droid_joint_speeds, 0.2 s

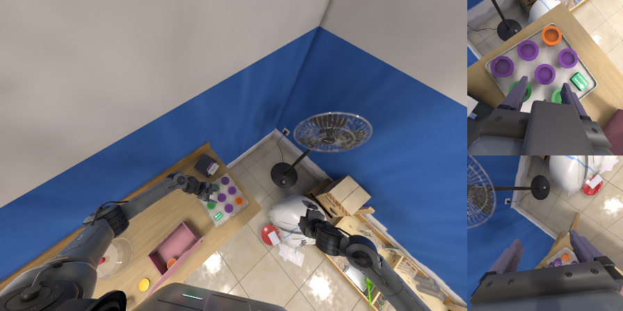R joints -23 59 -17 131 -37 -57 1, 318 -290 307, 42 0 -91, -91 0 -42, 94. L joints 19 33 -56 68 -46 -8 0, 361 147 96, 1 -53 -84, -100 -1 -1, 69. Torso joints 736. Base. Head 10 66. Camera 219 11 1046, 40 7 -91, 18 -98 0

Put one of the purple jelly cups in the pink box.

[0.00, 0.00, 0.00, 0.00, 0.00, 0.00, 0.00, 0.00, 0.06, -0.26, -0.10, -0.39, 0.12, 0.02, -0.14, 0.27, 0.000, 0.000, 0.000, 0.00, 0.00, 0.00]
